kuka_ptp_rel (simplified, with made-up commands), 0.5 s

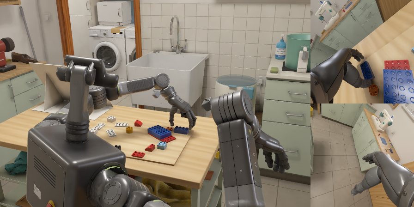R joints 146 89 -78 122 96 -111 42, 330 -407 232, 0 0 -100, 98 -20 0, 96, tips 15 -12 123, 21 106 124, 4 106 125, -13 107 122, -28 104 102. L joints 108 34 -93 57 119 -66 -44, 666 189 47, 0 0 -100, -46 89 0, 73, tips 15 -3 124, 24 -90 125, 6 -90 125, -10 -40 66, -22 -39 59. Torso joints 166. Base. Camera -296 -776 687, 60 71 -36, 76 -65 -3

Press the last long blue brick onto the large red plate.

L: PTP_REL {A1 -1.39, A2 0.56, A3 0.17, A4 0.99, A5 -0.62, A6 1.24, A7 -0.14}
L: GRIP(60.0)
L: SET_thumb({thumb_x 0.2, thumb_y -8.1, thumb_z 0.0})
L: SET_index({index_x 0.0, index_y 5.2, index_z 0.0})
L: SET_middle({middle_x 0.0, middle_y 5.2, middle_z 0.0})
